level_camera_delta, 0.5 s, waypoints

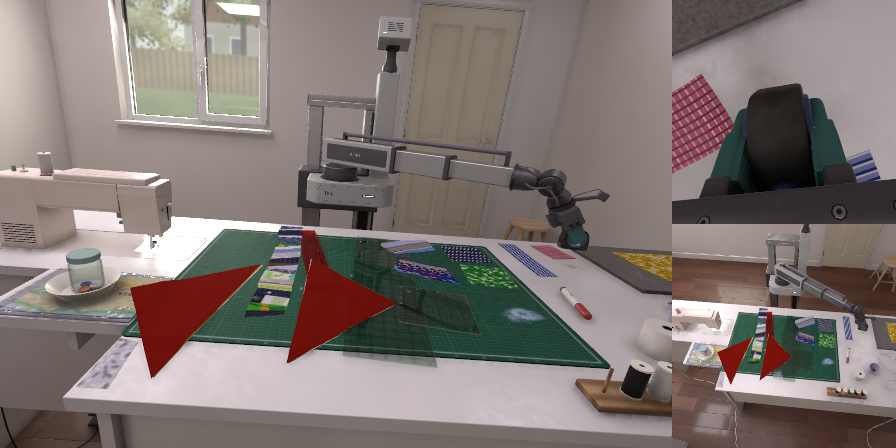R 740 310 984, 55 83 -11, -20 0 -98, 32. Base. Camera 1187, 2 31 95, 100 -7 0

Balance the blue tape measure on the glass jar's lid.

R501455499500500502468 B500500500
